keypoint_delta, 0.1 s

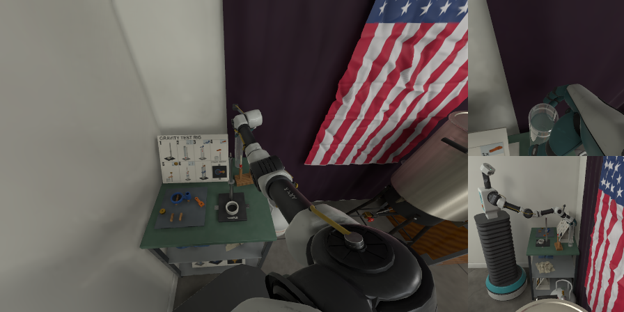R 34 511 778, -45 87 22, 44 0 90, 76, tips 15 1 124, 24 92 125, 6 92 125, -10 41 66, -22 39 60. Base. Head -33 42. Camera 799, 0 67 74, 100 0 0

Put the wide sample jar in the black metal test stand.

R499503500497500497501499505t500500500i500500500m500500500r500500500l500500500 B500500500
